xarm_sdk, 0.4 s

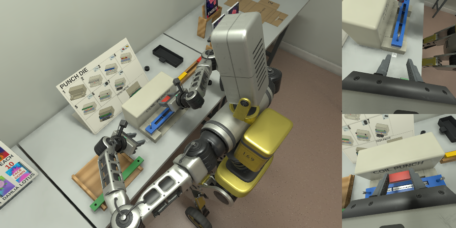R 386 40 967, 77 3 -64, 5 -100 0, 53. L 345 261 935, 3 -70 -71, -100 -5 0, 44. Base. Camera -95 520 1863, 38 -41 -83, -74 -68 0
right.set_servo_cartesian([385.6, 39.5, 967.5, 179.6, -50.1, 3.0])
right.set_gripper_position(412)
left.set_servo_cartesian([345.0, 261.5, 935.2, 179.8, -44.5, -86.9])
left.set_gripper_position(336)
base.move(0.0, 0.0, 0.0)

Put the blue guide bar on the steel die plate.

right.set_servo_cartesian([365.5, 104.3, 938.7, 179.7, -50.0, 3.0])
right.set_gripper_position(335)
left.set_servo_cartesian([317.8, 363.0, 918.5, 179.7, -45.1, -87.3])
